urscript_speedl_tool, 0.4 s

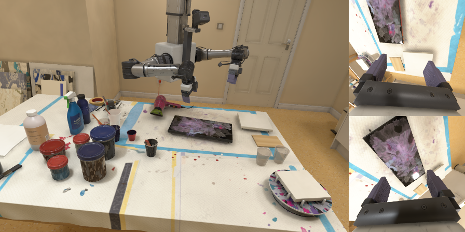R 115 464 1115, 21 92 33, 44 -39 81, 86. L 403 447 1342, -15 92 -35, 44 38 82, 86. Base. Camera 725, 3 48 88, 100 -5 0

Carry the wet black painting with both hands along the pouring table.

speedl(in_tool([-0.074, -0.081, 0.031, -0.44, 0.08, -0.21]), a=5) # right
rq_move(22) # right
speedl(in_tool([0.097, -0.073, 0.113, 0.43, -0.17, -0.24]), a=5) # left
rq_move(22) # left
set_base([0.000, 0.000, 0.000])
